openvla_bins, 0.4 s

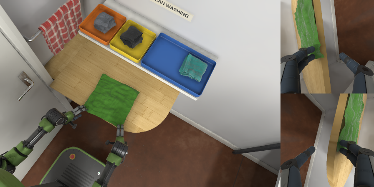R -132 246 1294, -6 -51 86, 9 -86 -51, 64, tips 0 -41 145, 12 40 146, -12 40 146. L -381 122 1292, 54 -22 81, -55 63 54, 63, tips 0 41 146, 12 -40 147, -12 -40 147. Base. Camera 1284, 11 -36 -93

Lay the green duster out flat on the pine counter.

124 136 124 128 128 128 129 128 128 128 128 128 128 128 128 128 128 128 128 128 128 128 129 128 128 128 128 128 128 128 128 128 128 128 128
